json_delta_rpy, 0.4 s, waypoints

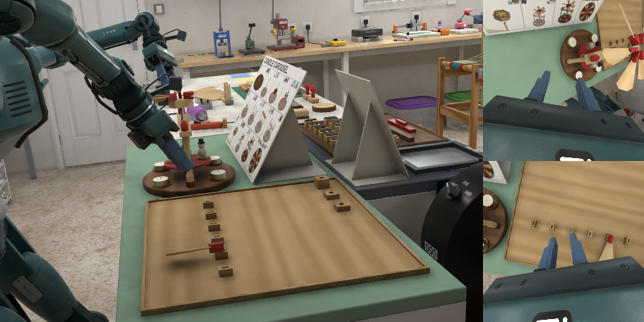R 437 -165 148, 51 12 -85, 38 -92 10, 24. L 434 382 212, 25 -51 -82, -44 -82 37, 48. Base. Camera 429 -1167 450, 12 95 -29, 99 -14 -8

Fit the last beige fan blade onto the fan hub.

{"right": {"position": {"x": 9.5, "y": -138.3, "z": -73.0}, "rotation": {"roll": 9.0, "pitch": -8.0, "yaw": -22.6}}, "left": {"position": {"x": -0.3, "y": 0.1, "z": 0.1}}, "base": {"forward": 0.0, "left": 0.1, "turn_left": 0.0}}
